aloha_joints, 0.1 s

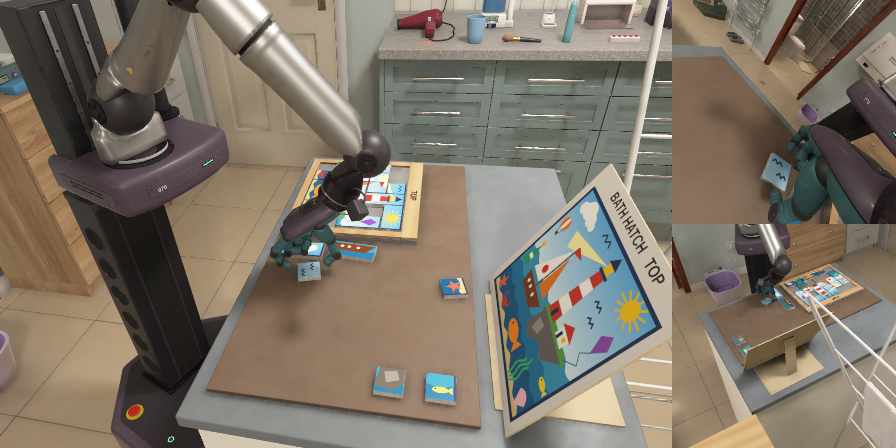R joints 0 50 16 92 153 -77 -9, 459 16 27, 0 0 -100, -79 -61 0, 37, tips 15 11 114, 15 83 114, 7 44 74, -10 40 66, -22 39 60. Torso joints 718. Camera 883 -477 579, -48 66 -58, 83 55 -5
[-0.004, 0.870, 0.275, 1.599, 2.677, -1.347, -0.154, 0.39, 0.015, 0.011, 0.114, 0.015, 0.083, 0.114, 0.007, 0.044, 0.074, -0.010, 0.040, 0.066, -0.022, 0.039, 0.060, 0.718]

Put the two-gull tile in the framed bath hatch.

[0.015, 0.919, 0.301, 1.590, 2.642, -1.324, -0.126, 0.31, 0.016, 0.016, 0.108, 0.016, 0.078, 0.108, 0.007, 0.044, 0.074, -0.010, 0.040, 0.066, -0.021, 0.039, 0.060, 0.718]
